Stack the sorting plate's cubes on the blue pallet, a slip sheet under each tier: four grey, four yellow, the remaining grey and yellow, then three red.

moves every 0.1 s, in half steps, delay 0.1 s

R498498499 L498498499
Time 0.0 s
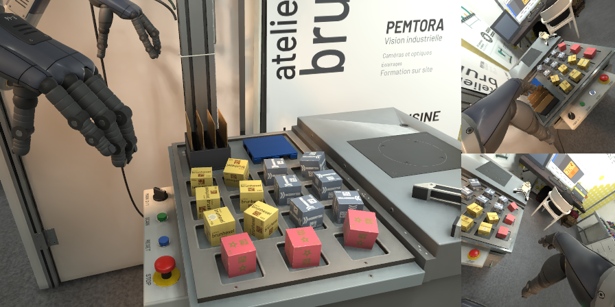C527 R456539337500600499600500493096t515488623i521606624m504606625r487607622l472604602e376538353 L441535449500600500400500507096t515512623i521394624m504394625r487393622l472396602e365541457

B504500500
B514499502
B528497504
R507504495 B540496505
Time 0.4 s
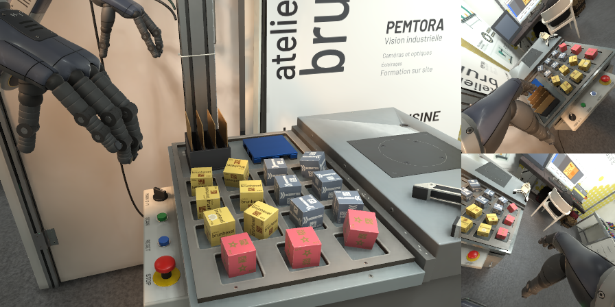C527 R459538337500600499600500493096t515488623i521606624m504606625r487607622l472604602e378538352 L444535449500600500400500507096t515512623i521394624m504394625r487393622l472396602e368541456

L510502494 B548496505
B551496506
B550496506
B545496505
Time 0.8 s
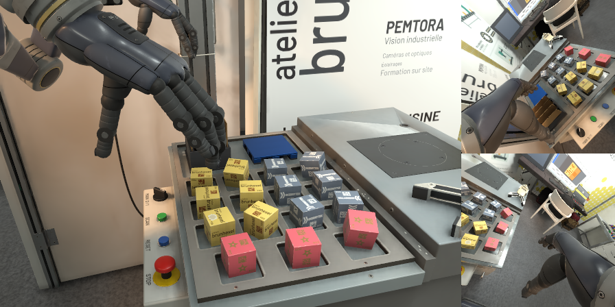C527 R482539335500600499600500495096t515488623i521606624m504606625r487607622l472604602e398538350 L465535447499600500400499505096t515512623i521394624m504394625r487393622l472396602e386541454

B536497504
B524498503
hold
hold
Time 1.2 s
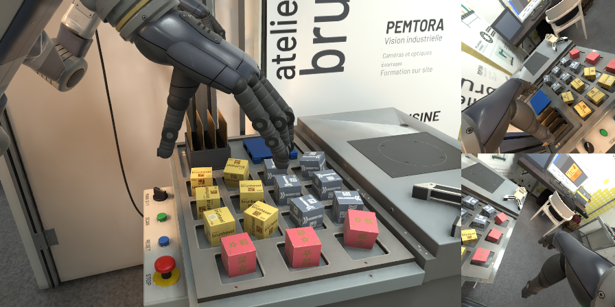C527 R496539334499600500600501496096t515488623i521606624m504606625r487607622l472604602e414538348 L478535446499600500400499504096t515512623i521394624m504394625r487393622l472396602e400541451

hold
hold
hold
hold
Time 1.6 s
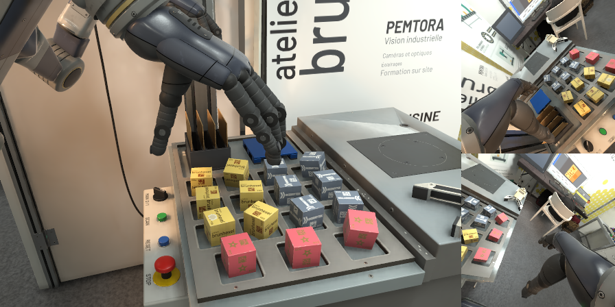C527 R494538334500600499600500496096t515488623i521606624m504606625r487607622l472604602e414538348 L476535447500600500400500504096t515512623i521394624m504394625r487393622l472396602e400541451

hold
hold
hold
hold
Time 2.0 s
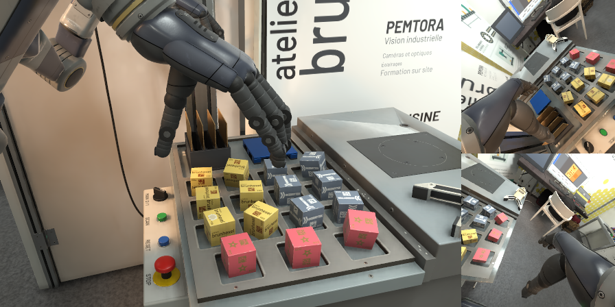C527 R495538334500600499600500496096t515488623i521606624m504606625r487607622l472604602e414538348 L477535446500600500400500504096t515512623i521394624m504394625r487393622l472396602e401541451

hold
Lt500503499i500496498m500499499
Lt499510495i500489494m500492496r500496498l500498499
Lt499517490i500483489m500488492r500489494l499493495
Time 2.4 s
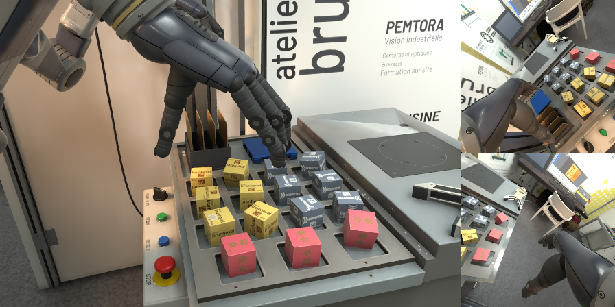C527 R495539334500600499600500496096t515488623i521606624m504606625r487607622l472604602e414538348 L477535446500600500400500504096t515514622i521394624m504393625r487393621l472396602e401541451

Lt503519487i500479485m500481487r500481487l499487490
Lt500514489m500487490r500482486l499486488
Lt501508493i500492492m500490493r500488490l498486486
Lt498503496m500494495r500494495
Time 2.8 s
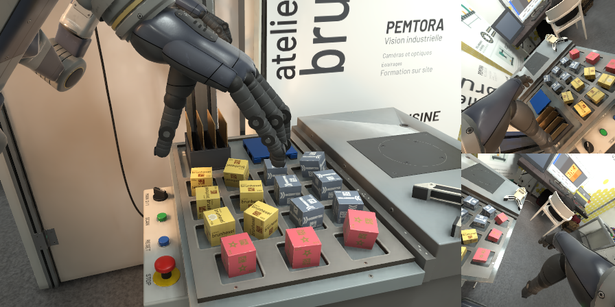C527 R495539334500600499600500496096t515488623i521606624m504606625r487607622l472604602e414538348 L477535446500600500400500504096t516535609i521372609m504374612r487373608l471382591e400541451

Lt498501498
Lt500500499r500499499l499498497
L499498497
L505498496498498496500
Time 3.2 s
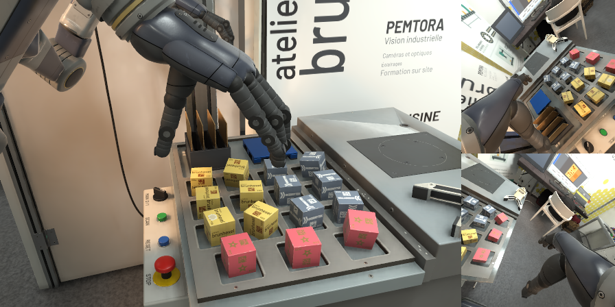C527 R495539334500600499600500496096t515488623i521606624m504606625r487607622l472604602e414538348 L477535446500600500400500504096t515536606i521371607m504369608r487369605l470377586e400541451

L512496491496496491500
L519496488494494487500e519528488
L527496486490492482500e526538483
L533494485487490478500e528544477
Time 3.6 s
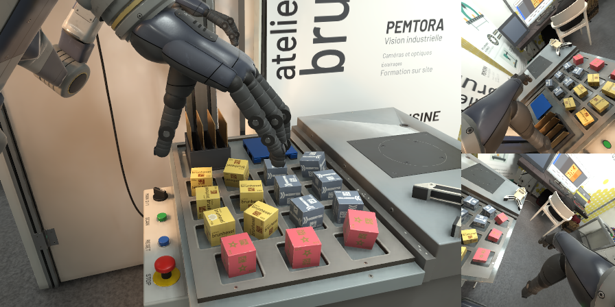C527 R495539334500600499600500496096t515488623i521606624m504606625r487607622l472604602e414538348 L481535445507600496400507500096t515536606i521371607m504369608r487369604l470377586e403544450

L535492484484488476500e529548471
L537492481479484473500e532554463
L537492481475482471500e534560455
L535494484474480470500e535562446
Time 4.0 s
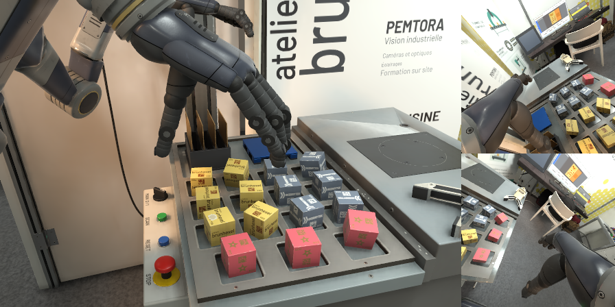C527 R495539334500600499600500496096t515488623i521606624m504606625r487607622l472604602e414538348 L490533441528595483404526487096t515536606i521371607m504369608r487369604l470377586e409555444

L533496487471476471500e531562437
L530500490467472473500e529562429
L522506495464470474500e523560420
L516514500462468474500e515556413
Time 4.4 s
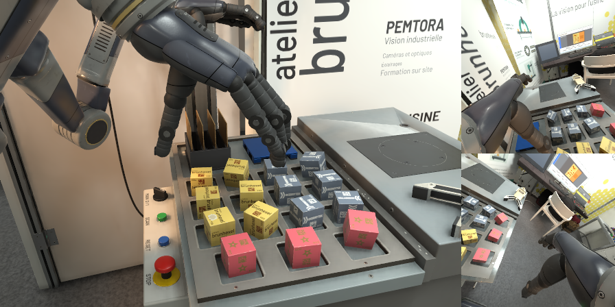C527 R495539334500600499600500496096t515488623i521606624m504606625r487607622l472604602e414538348 L498532438551580470416539461096t515536606i521371607m504369608r487369604l470377586e416568430

L509522505461466479500e509550407
L499532506461466483500e500544404
L490542508463464487500e490536400
L482552510466464491500e482530402
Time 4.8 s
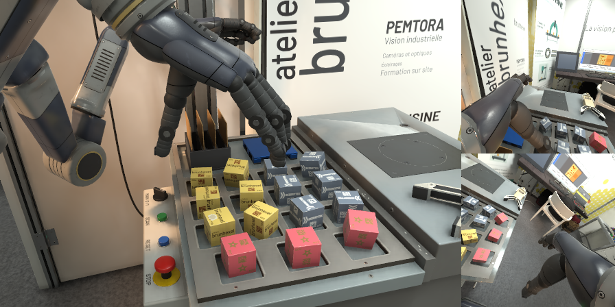C527 R495539334500600499600500496096t515488623i521606624m504606625r487607622l472604602e414538348 L501538439571561465437533430096t515536606i521371607m504369608r487369604l470377586e418580410

L472558511468464495500e474522407
L465562511472464500500e467514412
L458562507476466502500e461506418
L452562506480468506500e457500425
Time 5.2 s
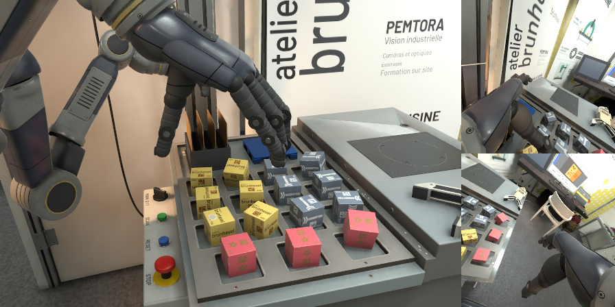C527 R495538334500600499600500496096t515488623i521606624m504606625r487607622l472604602e414538348 L495551443582551473460516410096t515536606i521371607m504369608r487369604l470377586e412585389

L447558506483470508500e456494434
L446552505488472509500e454490441
L448546501492476509500e455490451
L450538502495480509500e459488459
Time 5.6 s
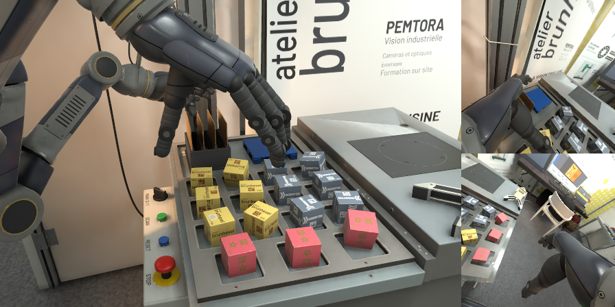C527 R495539334500600499600500496096t515488623i521606624m504606625r487607622l472604602e414538348 L483564444583554486482503402096t515536606i521371607m504369608r487369604l470377586e402584373

L455532501497482510500e464486467
L462524501499486509500e467486473
L467518501500490507500e474488482
L474512501500492504500e481492489
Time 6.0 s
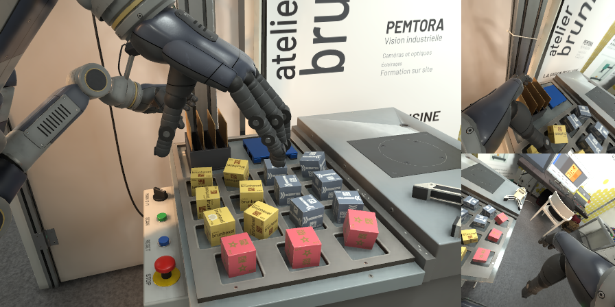C527 R495539334500600499600500496096t515488623i521606624m504606625r487607622l472604602e414538348 L474571446581559495494500400096t515536606i521371607m504369608r487369604l470377586e394581365

L484506500501496503500e488496493
hold
hold
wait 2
L498498496
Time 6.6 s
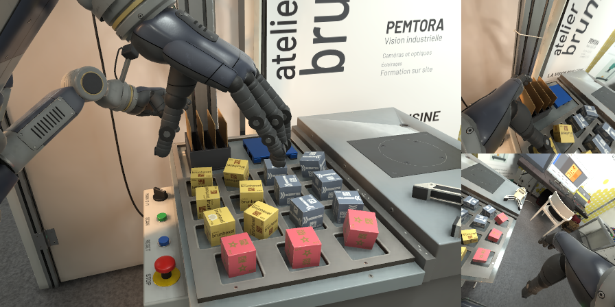C527 R495539334500600499600500496096t515488623i521606624m504606625r487607622l472604602e414538348 L471572446580560497497500400096t515536606i521371607m504369608r487369604l470377586e391580363

L496496495
hold
hold
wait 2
Le510500495
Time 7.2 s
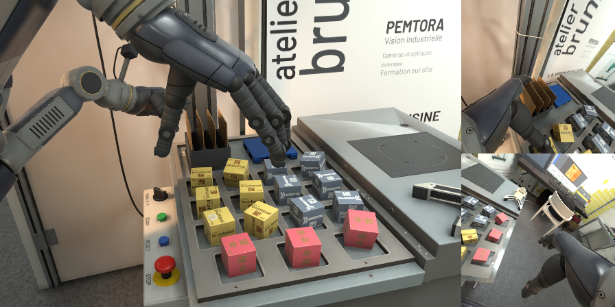C527 R495539334500600499600500496096t515488623i521606624m504606625r487607622l472604602e414538348 L471572446580560497497500400096t515536606i521371607m504369608r487369604l470377586e390579363

hold
R498498496 L497498501500498500500t500497503i500503503m500504503r500503503l502504505e514502492
R492492490 L491502511500494496500t500490509i500510509m500510509r500505504l502505506e513500489
R488484481 L484506526499488490500t500492507i500503502m500502501r500505505l501501501
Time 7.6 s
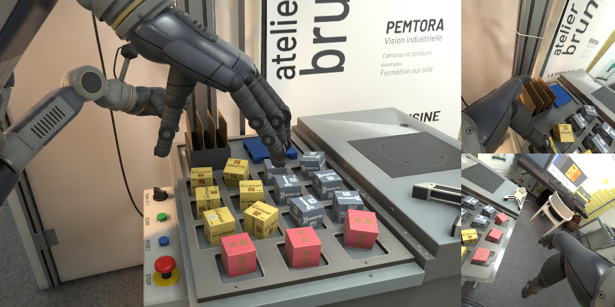C527 R495539334500600499600500496096t515488623i521606624m504606625r487607622l472604602e414538348 L471572446580560498497500400096t515536607i521371608m504370609r487370605l470379588e393580362

R482478472 L479510539501480479500t500501499i500502501m500502501r500502502l500501501
R478474468 L475514548503472469500t500499500i500503502m500504503r500505504
R477472465 L475516548505474465500t500499501i500503503m500504504
R477472465e498468511 L476516544506480464500i500503503m500504503r500504503
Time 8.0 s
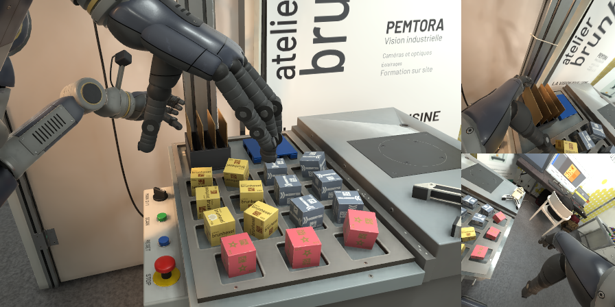C527 R491534329500600500600500496096t515488623i521606624m504606625r487607622l472604602e415536349 L468574455587548510512500401096t515531611i521377612m504376613r487375610l471382591e392578357

R481476470e489458514 L480512532506486471500t500498501
R484480476e491466511 L485508521505492480500t500495503i500505502m500503501
R489488487 L491504511502496489500t500483508i500511504m500507502
Lt500500501i501500500m500499500
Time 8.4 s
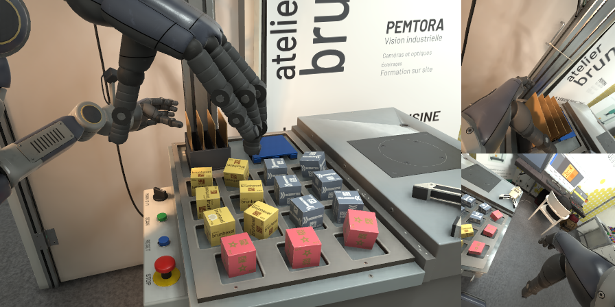C527 R488529323500600500600500496096t515488623i521606624m504606625r487607622l472604602e414529351 L464576463594527521522500402096t515527614i521381616m504380616r487379613l471382592e389577356

Lt500497501i500502501m500501501
Lt500509495i500494498m500496499
Lt500505497
hold
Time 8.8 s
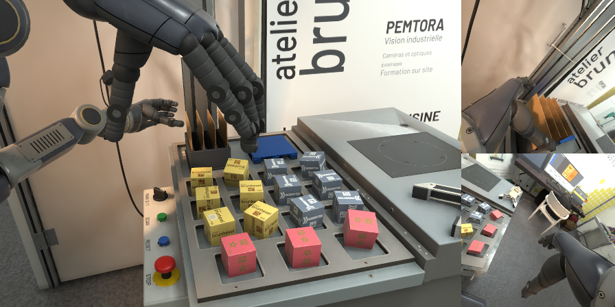C527 R487529322500600499600500496096t515488623i521606624m504606625r487607622l472604602e414528351 L464577464594526522523499403096t515522617i521384617m504382617r487379613l471382592e389577357

R498498496
R496498495
hold
hold
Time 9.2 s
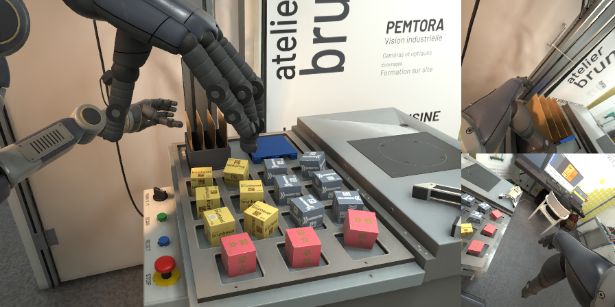C527 R487528322500600499600500496096t515488623i521606624m504606625r487607622l472604602e414528351 L464577464594526522523499403096t515526615i521381616m504380616r487379613l471382592e389577357

hold
L521512504
L543526510i500501500r500502501l500502501
L543530510t500496502i500503501m500501500
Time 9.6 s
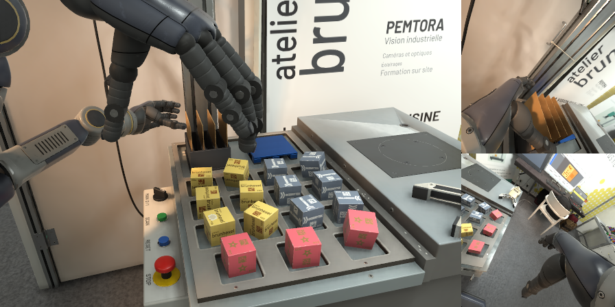C527 R487528322500600499600500496096t515488623i521606624m504606625r487607622l472604602e414528351 L467579464594526522523499403096t515526615i521381616m504379616r487379613l471383592e390577357

L529526506t500498502i500504503m500503503r500503502l500502502
L513514501t500490506i500510507m500512508r500511507l500509507
L503504499t500493505i500503502m500502501r500504503l500504504
Lt500497500i500499498m500498497
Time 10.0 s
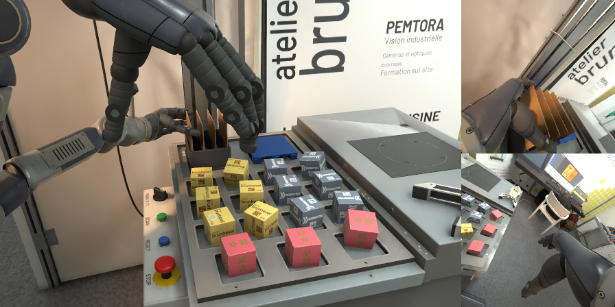C527 R487528322500600499600500496096t515488623i521606624m504606625r487607622l472604602e414528351 L473583466594526522523500403096t515524617i521384619m504386622r488386618l471389598e393579361

Lt500494501i499501499m500495496
L500500500t500497500
L498496499t499496502i500504502m500502501r500502501l501502501
L497486498t499496502i500505503
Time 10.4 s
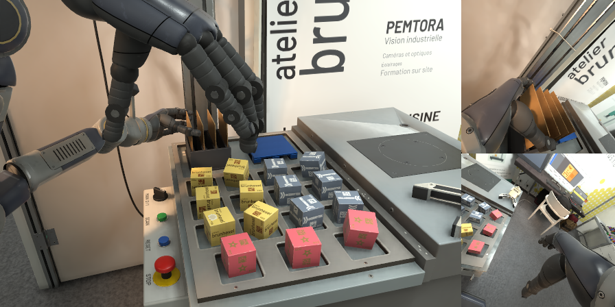C527 R487528322500600499600500496096t515488623i521606624m504606625r487607622l472604602e414528351 L473584466594526522523499403096t516520618i521384618m504382618r487385617l471388597e393579361

L497472498t500494503i500506503m500503502r500503502l500502501
L498452499t501493502l500501501
L498434499i500506502m500502501r500502501l500501501
L498428499i500506503m500502501r500503501
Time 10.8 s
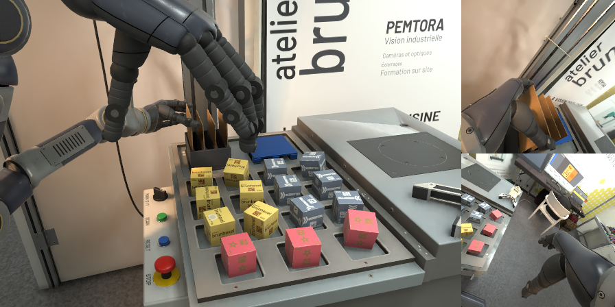C527 R487528322500600499600500496096t515488623i521606624m504606625r487607622l472604602e414528351 L473576466594526522523499403096t515519619i521386619m504385620r488388619l472391599e395580361

L498430499500502500500t500494502l500501501
L500440500501506503500i500507503r500503501
L503448499500512507500
L508452502498524515500
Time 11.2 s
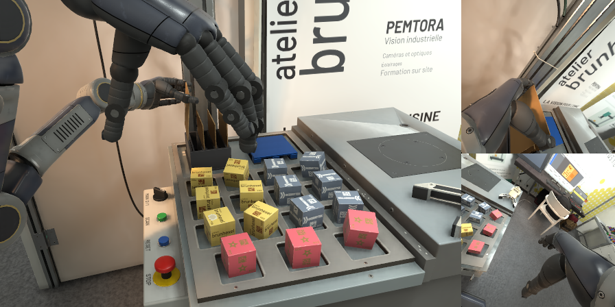C527 R487528322500600499600500496096t515488623i521606624m504606625r487607622l472604602e414528351 L473562466594528519520500402096t516516620i521386619m504387621r487388619l472392600e400582365

L512454503497534524500t498497501
L521458504498540529500
L528466503502544532500
L537478501505544531500
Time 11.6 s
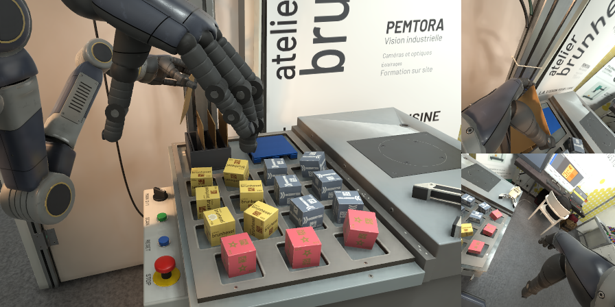C527 R487528322500600499600500496096t515488623i521606624m504606625r487607622l472604602e414528351 L477554466589545495494500400096t515517620i521386619m504387621r487388619l472392600e411585384

L541488502506542532500
L546498502509542531500
L547506500512542531500
L549512500515540530500e523470566
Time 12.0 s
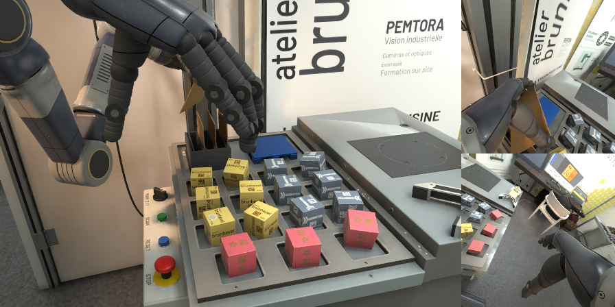C527 R487528322500600499600500496096t515488623i521606624m504606625r487607622l472604602e414528351 L486553466569566471461500408096t515517620i521386619m504387621r487388619l472392600e422580407

L552514499517540529500t498497501i501507503r500504501
L552516499518540528500
L556516496521540527500
L559516496525538524500
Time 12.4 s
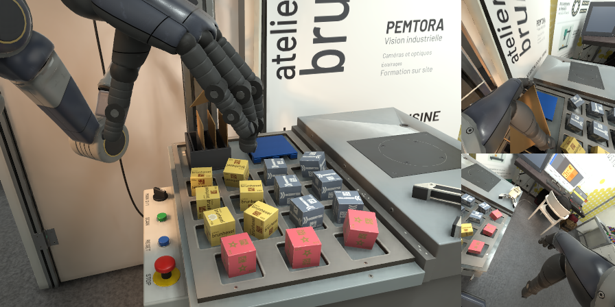C527 R487528322500600499600500496096t515488623i521606624m504606625r487607622l472604602e414528351 L497558466542583463434500425096t515518620i521386619m504387621r487388619l472392600e428573420

L561518495526538523500
L566522496530538520500
L566526496531536519500
L565538493532536517500
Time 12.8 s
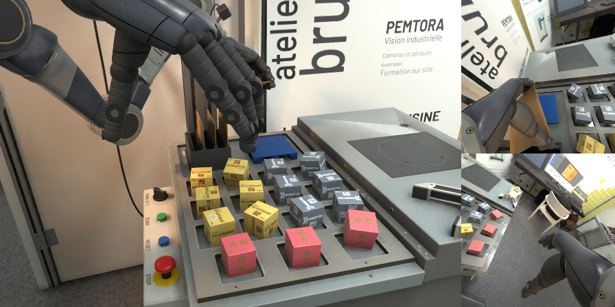C527 R487528322500600499600500496096t515488623i521606624m504606625r487607622l472604602e414528351 L511563466516595473415499448096t515518620i522386619m504387621r487388619l472392600e435565428

L561556492534536514500
L549578492533534511500t500496501i499507502
L535592493531528507500
L522598495520518502500
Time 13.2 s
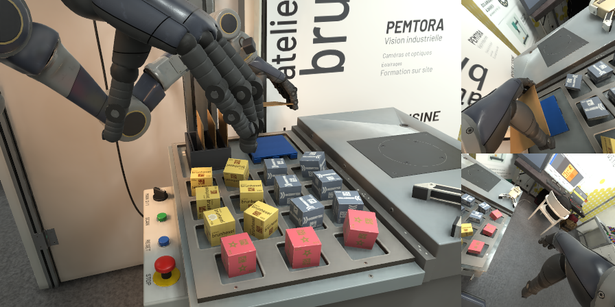C527 R487528322500600499600500496096t515488623i521606624m504606625r487607622l472604602e414528351 L523578466500600495404499472096t515518620i521387619m504387621r487388619l472392600e440563428

L512596496509510501500e484524481
L504576498e485518486
L499550497e489512487
L499524497501498498500
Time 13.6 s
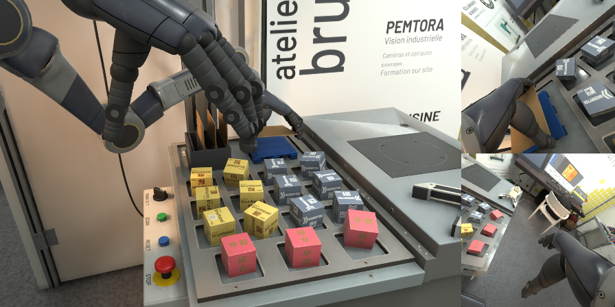C527 R487528322500600499600500496096t515488623i521606624m504606625r487607622l472604602e414528351 L526597465499600502402499479096t516517620i521387619m504387621r487388619l472392600e437567424

hold
hold
hold
hold
L496510500500500496500
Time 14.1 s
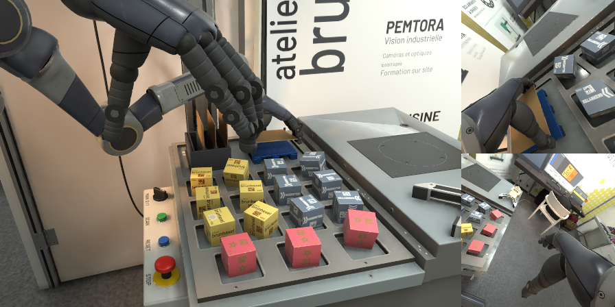C527 R487528322500600499600500496096t515488623i521606624m504606625r487607622l472604602e414528351 L526599465499600502402500479096t516517620i521387619m504387621r487388619l472392600e437568423

L496520500497498493500t499497501i501505502
L496518500t500499500i500502501r500501500
L496510500t500501499i500499499m500499499r500499500l500499499
L498504499t500502499i500498499m500497499r500498499l500498498
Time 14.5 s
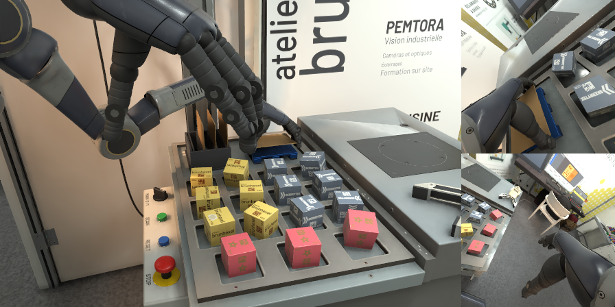C527 R487528322500600499600500496096t515488623i521606624m504606625r487607622l472604602e414528351 L525603465502600501403502478096t516518619i521386619m504387621r487388618l472392600e435570421

L499502497t500503499i500498498m500497498r500497498l500497497
hold
L498494499t499501499
L499478497t499502498i500500501m500499499r500496498l500494495
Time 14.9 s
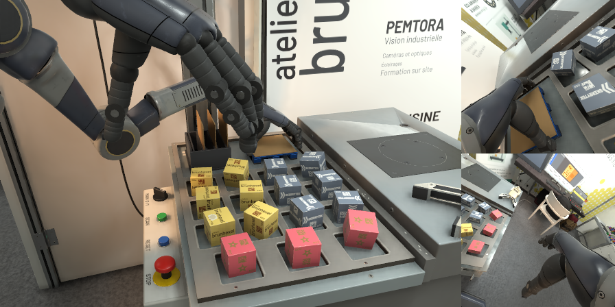C527 R487528322500600499600500496096t515488623i521606624m504606625r487607622l472604602e414528351 L526604465502600501403502478096t516521618i521384617m504384619r487385617l473392600e435570421

L498464492501502498500t499499501i500500501m500502502r500504502l499502502
L495456466500506500500t500489506i500508506m500509507r500512505l499513507
L492454439499510502500t500490506i500511507m500510507
L495464420499512502500t500492504i500512506m500512504r500510503l500510505
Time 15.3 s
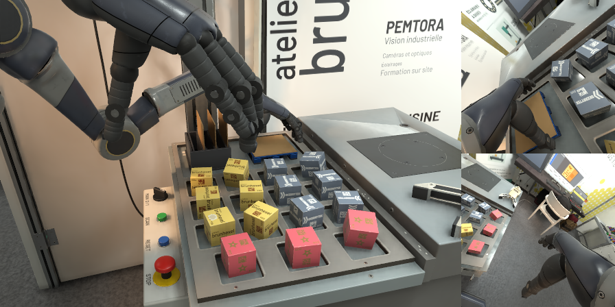C527 R487528322500600499600500496096t515488623i521606624m504606625r487607622l472604602e414528351 L525596461502600501402502481096t515516621i521387620m504389623r487392620l472402605e435570421

L495476413499514502500t500489502i500514503m500513501r500510501l500507502
L493484416498514503500t500489501i500511501m500512500r500513501l500506501
L494490426498510503500t500489500i500511500m500512500r500513500l500505501
L494496445499506502500t500488500i500513500m500512500r500512500
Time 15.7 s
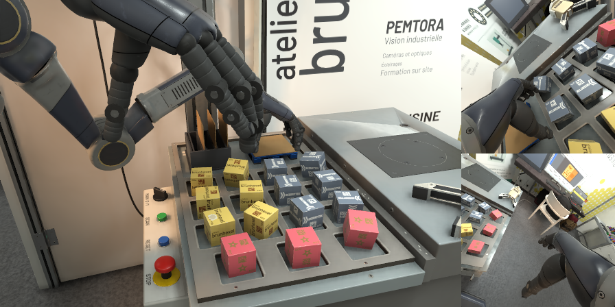C527 R487528322500600499600500496096t515488623i521606624m504606625r487607622l472604602e414528351 L524591442501600500400501490083t515503624i521404625m504405625r487406622l473413609e434573416

L495498462t500497500i500502500m500501500r500504500l500498500
L498500480t500492501i500504501m500501500r500504500l500501500
Lt500496500i500504500m500504500l500501500
L498498499t500495500i500505500m500505500
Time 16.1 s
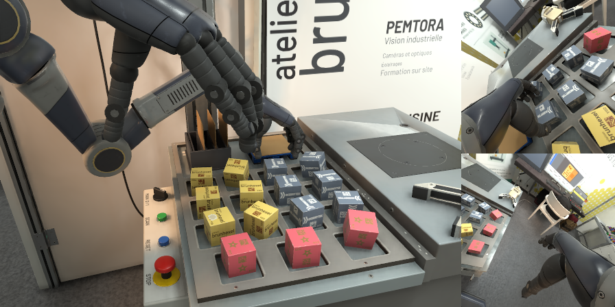C527 R487528322500600499600500496096t515488623i521606624m504606625r487607622l472604602e414528351 L523591436500600500400500492067t515494625i521412626m504411625r487415622l473414609e433575413

Lt500497500i500503500m500504500
Lt500496500i500502500m500501500
Lt500499500i500501500m500501500
L498508499t500496500i500502500m500502500
L498526499t500501500i501500500m500501500
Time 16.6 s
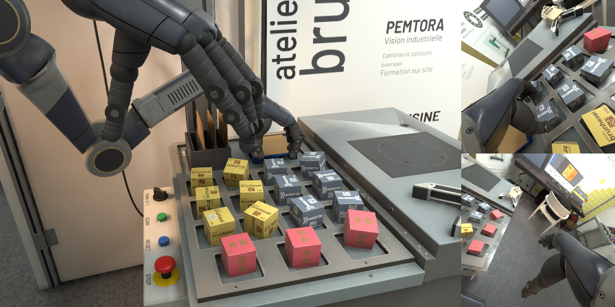C527 R487528322500600499600500496096t515488623i521606624m504606625r487607622l472604602e414528351 L523591436500600500400500492057t515489625i521417625m504416625r487416622l473414609e433575413

L498534499t500499500i500501500r500502500l500502500e486506496
L498532499t501493500i500504500m500502500
L498522499t500496500i500507500m500508500r500507500l500506500
L498512496t500496500i500505500m500507500r500505500l500504500
